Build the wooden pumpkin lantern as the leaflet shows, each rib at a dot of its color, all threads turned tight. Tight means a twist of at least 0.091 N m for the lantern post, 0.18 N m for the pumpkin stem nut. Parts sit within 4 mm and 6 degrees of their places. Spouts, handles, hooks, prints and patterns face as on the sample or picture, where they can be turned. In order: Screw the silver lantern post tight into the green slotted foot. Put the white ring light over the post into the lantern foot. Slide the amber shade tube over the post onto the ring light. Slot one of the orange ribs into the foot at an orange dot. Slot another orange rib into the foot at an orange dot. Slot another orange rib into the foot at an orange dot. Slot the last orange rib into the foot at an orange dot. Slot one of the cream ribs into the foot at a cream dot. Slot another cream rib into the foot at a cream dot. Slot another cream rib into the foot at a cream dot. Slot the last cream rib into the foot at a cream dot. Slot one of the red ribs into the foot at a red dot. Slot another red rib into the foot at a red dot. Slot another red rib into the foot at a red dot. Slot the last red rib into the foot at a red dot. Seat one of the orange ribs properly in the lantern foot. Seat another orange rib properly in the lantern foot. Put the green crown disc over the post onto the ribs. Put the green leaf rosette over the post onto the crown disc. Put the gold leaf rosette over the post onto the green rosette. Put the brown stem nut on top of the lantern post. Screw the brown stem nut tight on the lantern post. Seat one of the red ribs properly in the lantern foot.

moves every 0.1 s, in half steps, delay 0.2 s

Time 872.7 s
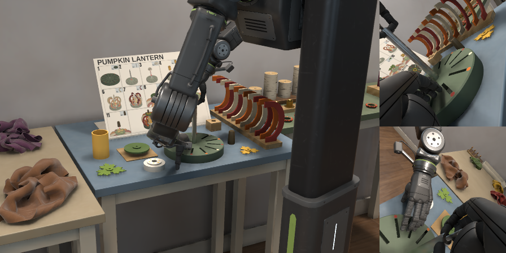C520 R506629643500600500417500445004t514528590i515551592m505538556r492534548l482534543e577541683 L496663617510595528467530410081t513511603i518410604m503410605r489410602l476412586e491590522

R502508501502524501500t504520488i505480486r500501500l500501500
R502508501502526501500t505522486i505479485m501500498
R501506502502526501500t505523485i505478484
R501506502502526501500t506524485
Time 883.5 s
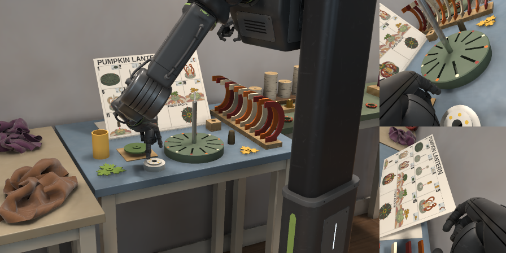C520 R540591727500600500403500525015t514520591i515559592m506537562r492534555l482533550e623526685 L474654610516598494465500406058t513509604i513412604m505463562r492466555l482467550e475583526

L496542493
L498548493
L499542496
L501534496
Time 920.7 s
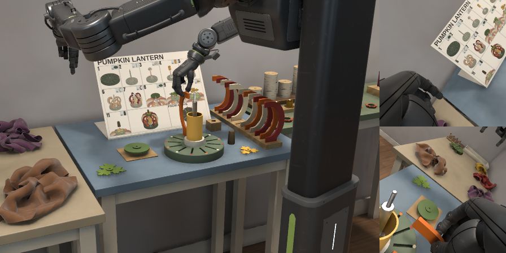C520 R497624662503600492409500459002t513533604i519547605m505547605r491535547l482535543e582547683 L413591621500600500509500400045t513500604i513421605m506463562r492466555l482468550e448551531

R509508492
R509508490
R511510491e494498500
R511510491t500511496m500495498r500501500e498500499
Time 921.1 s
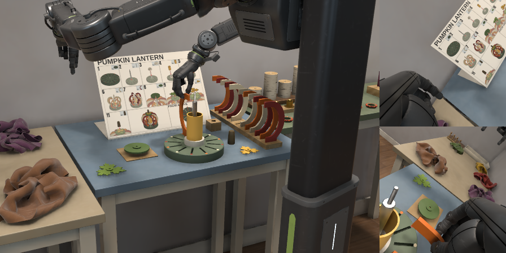C520 R497625662503600492409500459002t513533604i519547605m505547605r491535547l482535543e582548682 L413591621500600500509500400045t513500604i513421605m506463562r492466555l482468550e448551531

R509508490
R509504492
R506502495
hold
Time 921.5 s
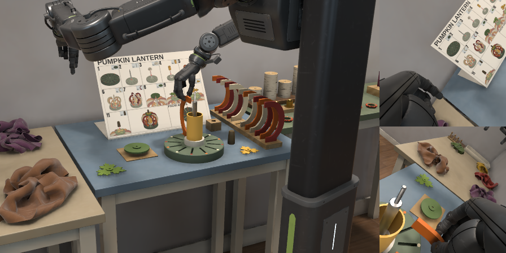C520 R498627661503600492409500459002t513533604i519547605m505547605r491536547l482535543e582548682 L413591621500600500509500400045t513500604i513421605m506463562r492466555l482468550e448551531

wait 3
R504500499
hold
hold
Rt501506498i500497499m500498499
Rt500499500i500499500m500499500
Ri500501500m500501500
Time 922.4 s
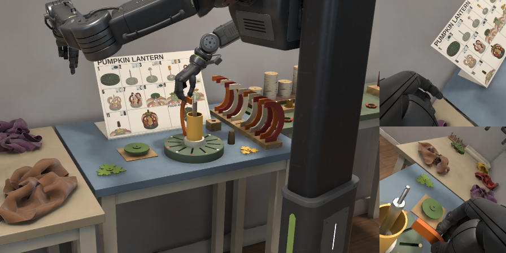C520 R499627660503600492409500459002t513533604i519547605m505547605r491536547l482535543e583548682 L413591621500600500509500400045t513500604i513421605m506463562r492466555l482468550e448551531

Rt500499500i500502500m500502500
Rt500499500i500503500m500503500
Rt500498500i500503500m500503500
Rt500495500i500504500m500504500r500500501l500500501
Rt500495500r500498505l500498505
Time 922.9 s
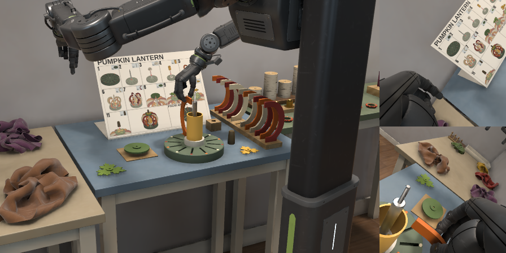C520 R499627660503600492409500459006t513531605i520549605m505549605r491536547l482535543e583548682 L413591621500600500509500400045t513500604i513421605m506463562r492466555l482468550e448551531

Rr500499504l500499503
hold
Rr500500502l501499502
Rl501499503
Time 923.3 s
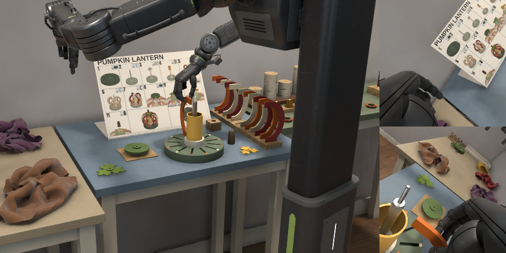C520 R499627660503600492409500459014t512526605i520553605m505553605r491534551l481533546e583548682 L413591621500600500509500400045t513500604i513421605m506463562r492466555l482468550e448551531

hold
Rr500500502
R504486499l500500501
R504462499r500500502
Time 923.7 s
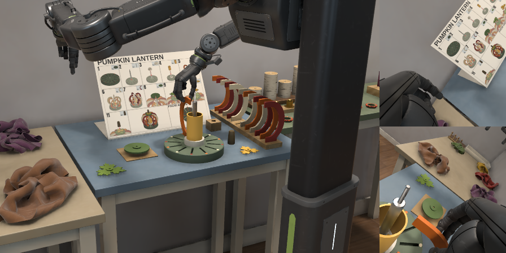C520 R499627660503600492409500459015t512525604i520553605m505553605r491534553l482533549e583548682 L413591621500600500509500400045t513500604i513421605m506463562r492466555l482468550e448551531

R513450499502494501500t500503500i500499500m500499500
R525452501502486501500t501508498i500497499m500497499r500500499l500500499
R543468502502474501500t500502500i500499500m500499500r500500501l501500500
R560482503499464502500t500498500
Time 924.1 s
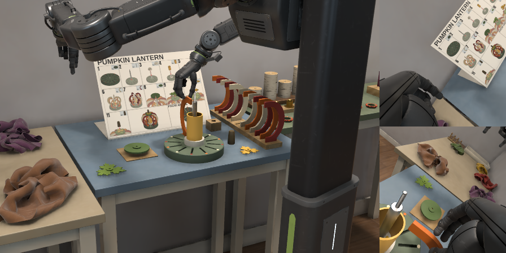C520 R499623660503600492409500458015t512526605i520553605m505553605r491534555l482533550e584546684 L413591621500600500509500400045t513500604i513421605m506463562r492466555l482468550e448551531

R574492503499456502500
R582496503499452502500
R584498504501450502500t500499500
R584498504501450502500e545500503
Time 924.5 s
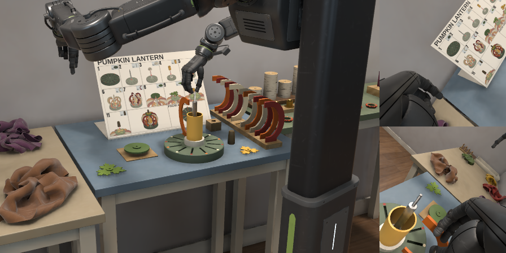C520 R506619661504600494417499444012t513527604i520552605m505552605r492534556l482533550e590545685 L413591621500600500509500400045t513500604i513421605m506463562r492466555l482468550e448551531

R584498504501448502500e541496502
R584498504499448502500e539494501
R584500506499448502500e537494500
R586500504499448502500
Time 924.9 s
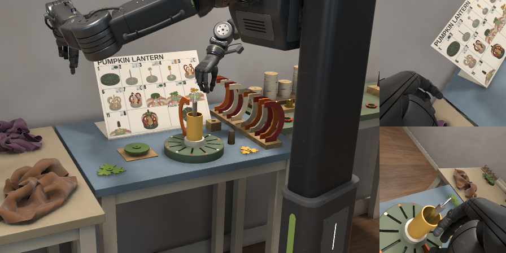C520 R519619662504600496435499424013t513526604i520552605m505552605r492534556l482533550e598545685 L414591621500600500509500400045t513500604i513421605m506463562r492466555l482468550e448551531

R584500504501448502500
R584498504501448502500
R584498504501448502500
R584500504502450501500
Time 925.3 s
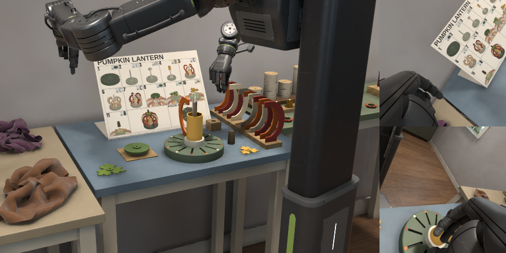C520 R532619662503600497459498409013t513526604i520552605m505552605r492534556l482533550e605544685 L414591621500600500509500400045t513500604i513421605m506463562r492466555l482468550e448551532

R586500506502450501500
R586500506502450501500
R586500506501448502500
R584500506501448502500e527480500
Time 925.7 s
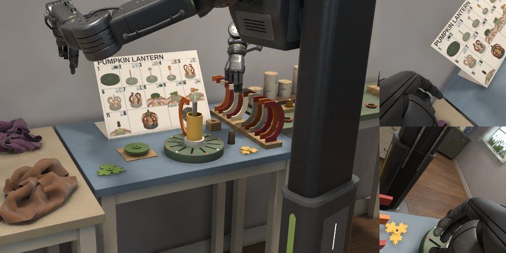C520 R545619663502600498485499401013t513526604i520552605m505552605r492534556l482533550e611543685 L414591621500600500509500400045t513500604i513421605m506463562r492466555l482468550e448551532

R584500504501448502500e522470502
R584498504502448501500e517460505
R580498504502452501500e513458506
R572500504502456501500e511460505
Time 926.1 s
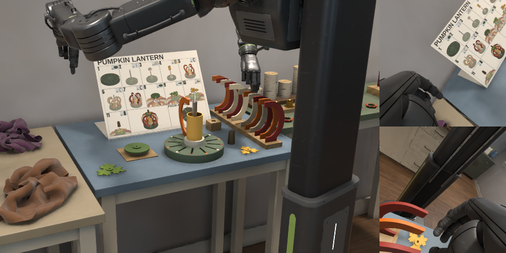C520 R558619664500600499513499401013t513526604i520552605m505552605r492534556l482533550e616540685 L414591621500600500509500400045t513500604i513421605m506463562r492466555l482468550e448551532

R558508502500466500500e505474504
R541522502500476500500
R525526499
R513520499
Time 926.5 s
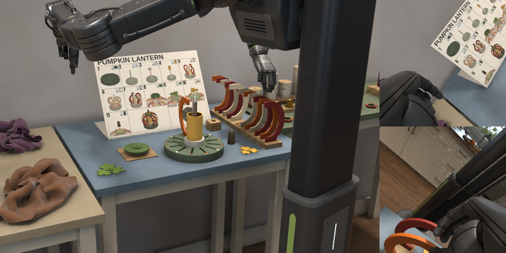C520 R569619665499600500536501407013t513526604i520552605m505552605r492534556l482533550e619534685 L414591621500600500509500400045t513500604i513421605m506463562r492466555l482468550e448551532

hold
hold
hold
hold
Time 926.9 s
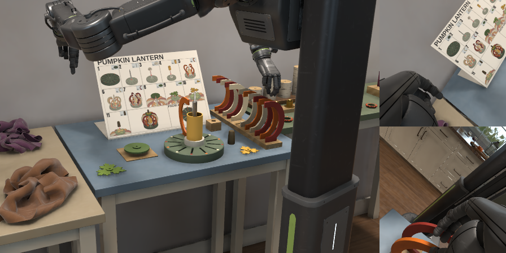C520 R572623665500600500542500409013t513526604i520552605m505552605r492534556l482533550e618535685 L414591621500600500509500400045t513500604i513421605m506463562r492466555l482468550e448551532

R499512498500498500500
R496524499
R496534499
R498534499
R501530498
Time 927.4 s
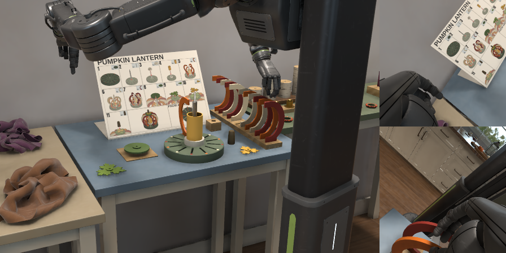C520 R572624665500600500542500409013t513526604i520552605m505552605r492534556l482533550e617536685 L414591621500600500509500400045t513500604i513421605m506463562r492466555l482468550e448551532

R501524498
hold
hold
hold
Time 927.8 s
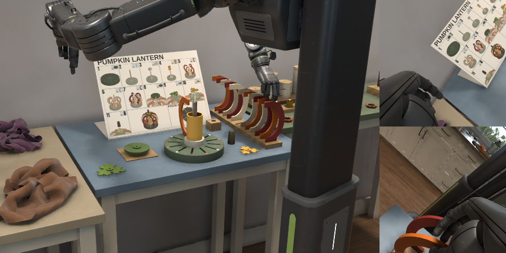C520 R571629665500600500542500409013t513526604i520552605m505552605r492534556l482533550e615538685 L414591621500600500509500400045t513500604i513421605m506463562r492466555l482468550e448551532

Rt500502500i500498500m500498500
Rt500504500i500495500m500496500
Rm500496500
Rt500504500i500495500m500496500
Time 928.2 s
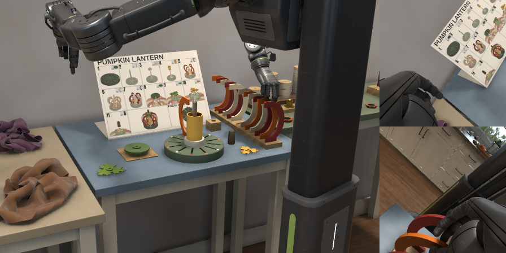C520 R571630665500600500542500409013t513526604i520552605m505552605r492534556l482533550e615539685 L414591621500600500509500400045t513500604i513421605m506463562r492466555l482468550e448551532

Rt500504500i500495500m500496500
Rt500504500i500495500m500495500
Rt500501500i500498500m500499500
Rt501506498i499497499m500499499r500500499
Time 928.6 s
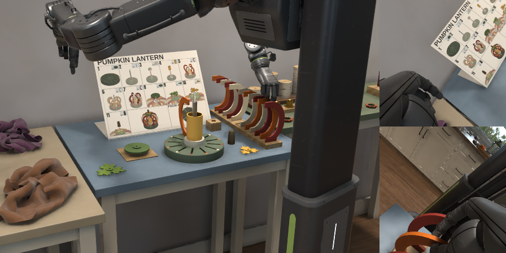C520 R571630665500600500542500409004t513530605i520546606m506547605r492534556l482533550e615539685 L414591621500600500509500400045t513500604i513421605m506463562r492466555l482468550e448551532

Rt501511496i499496498m499497498r500500498l500500498
Rt501514495i499494497m499495497
R502498499t501512495r500500498
R502486499t501512496i498493497m500494497r500500498l501500498
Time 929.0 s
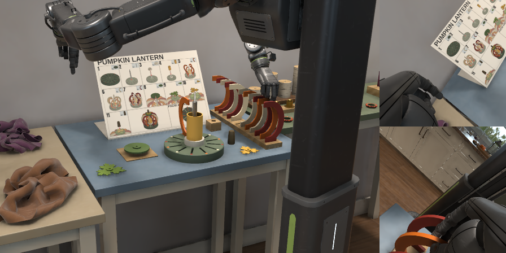C520 R571630665500600500542500409002t513531604i520546606m505546605r492534554l482533549e615539685 L414591621500600500509500400045t513500604i513421605m506463562r492466555l482468550e448551532

R503472497r500500498
R503462497r500500498l501500498
R504462495
R503472497r500500498l500500498
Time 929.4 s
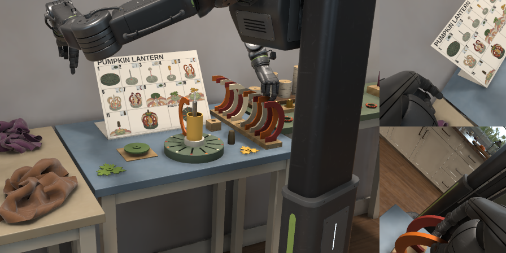C520 R571628665500600500542500409002t513531604i520545605m506546605r492534552l483533547e615538685 L414591621500600500509500400045t513500604i513421605m506463562r492466555l482468550e448551532

hold
hold
Rr500500498l500501499
hold
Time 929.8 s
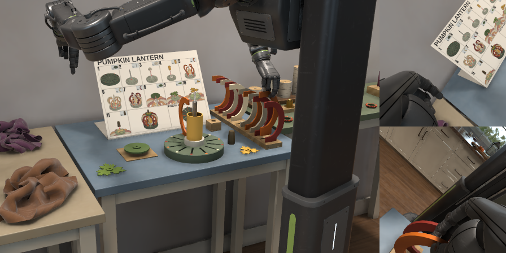C520 R572624665500600500542500409002t513531604i520545605m506546605r492534550l482533545e618536685 L414591621500600500509500400045t513500604i513421605m506463562r492466555l482468550e448551532

hold
R482488489e477496506
R460476480r500501499l500501499
R428464469
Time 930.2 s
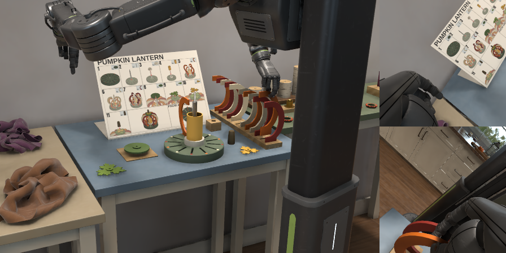C520 R571624665500600500542500409002t513531604i520545605m506546605r492534549l482534544e618536685 L414591621500600500509500400045t513500604i513421605m506463562r492466555l482468550e448551532

R404458464499502502500
R385458467498502506500
R373464471495504509500r500501499e406502508
R367474476495506511500e397504503
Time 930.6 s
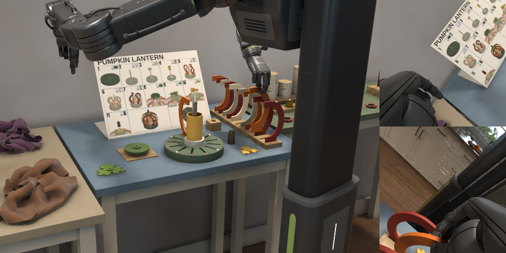C520 R560619661500600500542500409002t513531604i520545605m506546605r492535548l482535543e611535687 L414591621500600500509500400045t513500604i513421605m506463562r492466555l482468550e448551532

R367486476495506511500
R375504470
R389524466
R420538468499502504500
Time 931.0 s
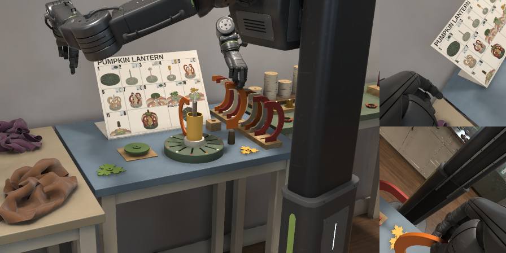C520 R540615657495600498540500408002t513531604i520545605m506546605r492536547l482535543e596536688 L413591621500600500509500400045t513500604i513421605m506463562r492466555l482468550e448551532

R450542479
R477532487
R493520494
hold
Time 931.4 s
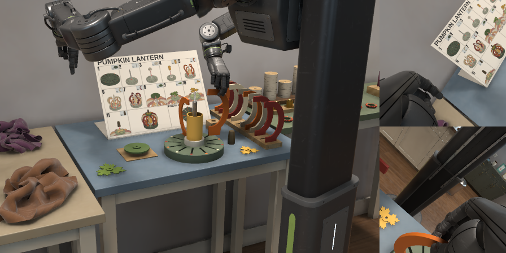C520 R526620652494600497539500408002t513531604i520545605m506546605r492536547l482535543e582541685 L413591621500600500509500400045t513500604i513421605m506463562r492466555l482468550e448551531

hold
hold
hold
R500500500
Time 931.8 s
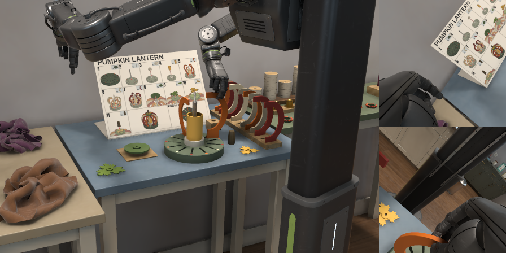C520 R526622652493600497539500408002t513531604i520545605m506546605r492536547l482535543e581543684 L414591621500600500509500400045t513500604i513421605m506463562r492466555l482468550e448551531

R498502501
R498504501
R500506500
R502508499
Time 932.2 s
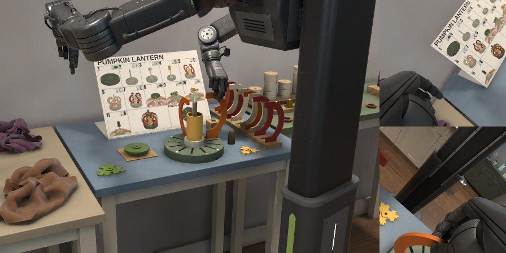C520 R525622652493600497539500408002t513531604i520545605m506546605r492536547l482535543e581543684 L413591621500600500509500400045t513500604i513421605m506463562r492466555l482468550e448551531

R506508500
R508508500
R510508503
R506508502
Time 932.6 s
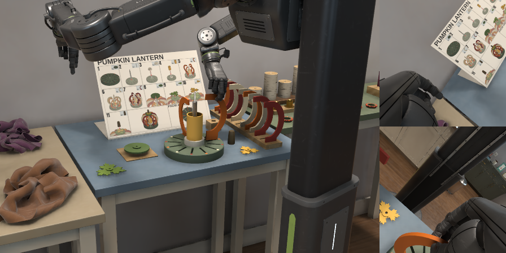C520 R525624652493600497539500408002t513531604i520545605m506546605r492536547l482535543e580544683 L413591621500600500509500400045t513500604i513421605m506463562r492466555l482468550e448551531

R502510501
R497510497
R493510494e483502495
R492508493
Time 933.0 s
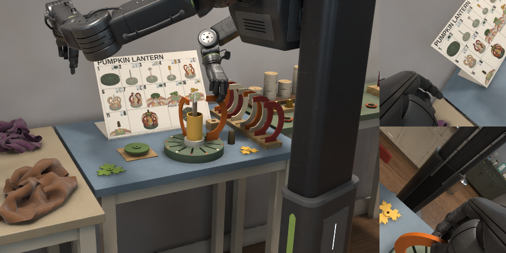C520 R526625652493600497539500408002t513531604i520545605m506546605r492536547l482535543e580545683 L413591621500600500509500400045t513500604i513421605m506463562r492466555l482468550e448551531

R492508491
R492508493
R493508494
hold
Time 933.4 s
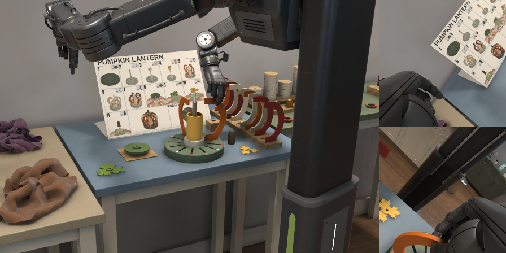C520 R524627651493600497539500408002t513531604i520545605m506546605r492536547l482535543e578545683 L413591621500600500509500400045t513500604i513421605m506463562r492466555l482468550e448551531

hold
hold
hold
Rt501510497i499495498m499496498
Rt500503499i500498499m500499499
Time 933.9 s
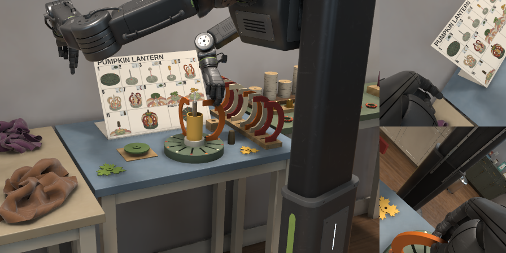C520 R523628651493600497539500408002t512531604i520545605m505546605r492536547l482535543e577546682 L413591621500600500509500400045t513500604i513421605m506463562r492466555l482468550e448551531

Rt500499500i500501500m500501500
Rt500499500i500501500m500501500
Rt500498500i500502500m500502500
Rt500498500i500503500m500503500
Rt500495500i500507500m500506500r500500501l500500501
Rt500496500i500506500r500498503l501498502
Rr500499505l500499504
Rr500499503l500499503
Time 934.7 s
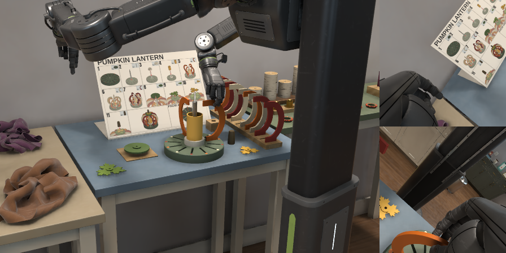C520 R523628651493600497539500408010t512528605i520550605m506550605r492536547l482535543e577546682 L413591621500600500509500400045t513500604i513421605m506463562r492466555l482468550e448551531

Rr500500502
Rr500500502l500500501
Rl500500501
Rl500500501
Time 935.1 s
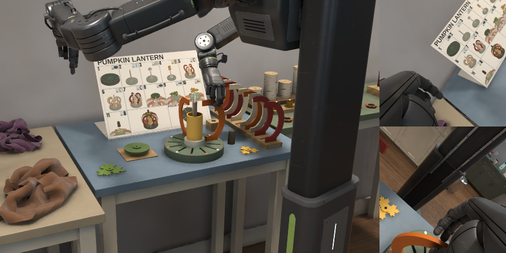C520 R523628651493600497539500408016t512525605i520554605m506554605r492534551l482533547e577546682 L413591621500600500509500400045t513500604i513421605m506463562r492466555l482468550e448551531

R504494499r500500502l500500501
R504474501r500500502l501500503
R509448505t500501500
R528432525499500502500t501506498i500497499m500498499l500500501
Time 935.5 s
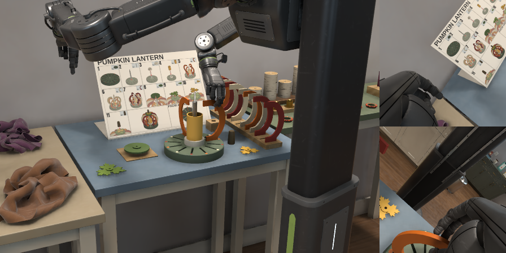C520 R523628651493600497539500408016t512525605i520554605m506554605r492534553l482533548e577546682 L413591621500600500509500400045t513500604i513421605m506463562r492466555l482468550e448551531

R551426548496498505500t500502500i500498500m500499500e563442529
R576430570496498507500t500504499m500498499e581434530
R590436584495496509500t501506498i499497499m500497499r500500498l500500498e595436525
R600452594495498509500t500498500i500501500m500500501r500500501l500500501e599438518
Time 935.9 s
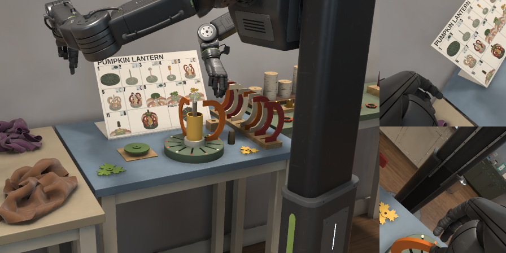C520 R525621653492600497539500408012t513528604i520552605m506553605r492534555l482533550e582541685 L413591621500600500509500400045t513500604i513421605m506463562r492466555l482468550e448551531

R606470600495498509500i500501500m500501501e593456510
R608496602495498509500e587476502
R606520602496496507500t500498501e574496496
R601538596496496507500
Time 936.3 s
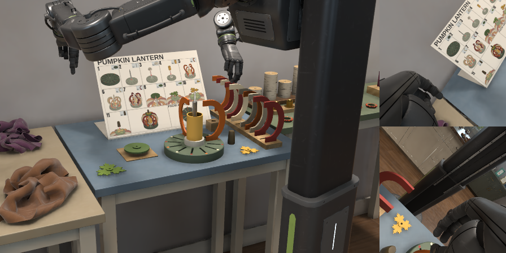C520 R540611668487599494540500408011t513529603i520552605m506552605r492534555l482533550e598531688 L414591621500600500509500400045t513500604i513421605m506463562r492466555l482468550e448551531

R592548585496496507500
R569552564
R547552541
R524538519
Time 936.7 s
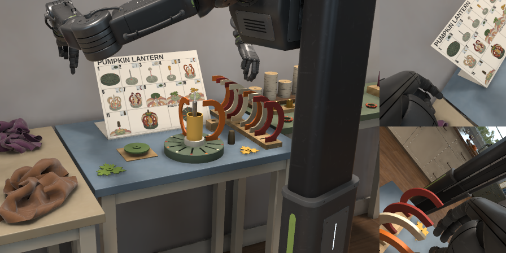C520 R555615683482598491542499409013t513526604i520552605m506552605r492534556l482533550e609531688 L414591621500600500509500400045t513500604i513421605m506463562r492466555l482468550e448551532

R510522507
hold
R502502499
hold
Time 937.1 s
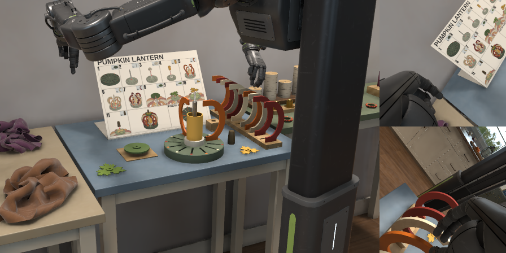C520 R561621688481598490542499409013t513527604i520552605m506552605r492534556l482533550e610535687 L414591621500600500509500400045t513500604i513421605m506463562r492466555l482468550e448551532

hold
R502502499
R501512498502500501500
R497524497
R497532497
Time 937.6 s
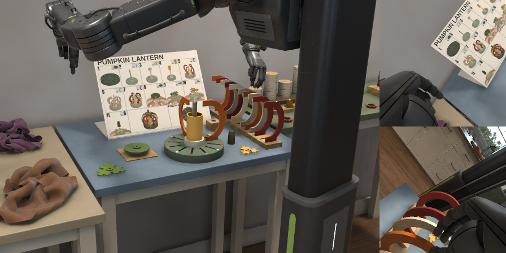C520 R561622688481598491542499409013t513527604i520552605m506552605r492534556l482533550e610535687 L414591621500600500509500400045t513500604i513421605m506463562r492466555l482468550e448551531

R499534498501500502500
R500530500
R502524501e484510499
hold
